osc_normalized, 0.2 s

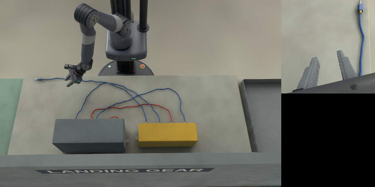R 362 -343 93, 20 -67 -72, -93 -36 8, 36. Base. Camera 1144 110 1547, -43 1 -90, 1 100 1

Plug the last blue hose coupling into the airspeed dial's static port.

[-0.119, -0.273, -0.019, -0.030, -0.048, -0.181, 0.34, 0.000, 0.000, 0.000]
